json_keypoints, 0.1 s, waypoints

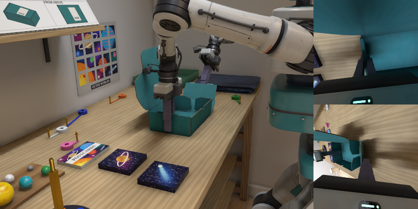R 439 -233 880, 6 64 -77, -19 -75 -64, 0. L 453 109 824, 1 0 -100, -2 -100 0, 9. Base. Camera 65 983 1216, 42 -85 -31, -90 -43 -4
{"right": {"points": [432.1, -309.8, 972.2, 440.6, -225.8, 886.3, 436.8, -240.8, 873.6]}, "left": {"points": [452.0, 108.5, 944.3, 453.1, 94.2, 824.3, 453.7, 122.8, 824.3]}, "base": [0.0, 0.0, 0.000]}

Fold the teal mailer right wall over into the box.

{"right": {"points": [433.0, -306.3, 975.0, 440.8, -221.6, 889.7, 437.2, -236.6, 876.9]}, "left": {"points": [453.2, 108.5, 939.5, 452.8, 95.6, 819.5, 453.3, 120.3, 819.4]}}
